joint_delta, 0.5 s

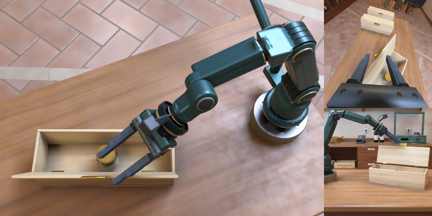R joints 4 18 89 -161 -20 -29, 477 31 257, 81 5 -58, 13 -99 9, 50. Camera 491 280 999, -19 -40 -90, -92 40 2

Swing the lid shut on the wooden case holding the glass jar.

R559555459636449390479
